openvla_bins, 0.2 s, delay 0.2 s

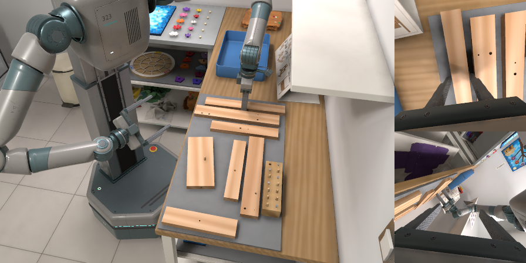R -152 -73 1302, 69 -52 51, -52 -84 -15, 120. L 213 -119 1523, 1 71 71, -19 69 -69, 61. Base. Camera 1818, -1 -71 -71

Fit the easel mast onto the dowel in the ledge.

128 128 129 127 128 128 124 128 128 128 128 128 128 28 128 128 128
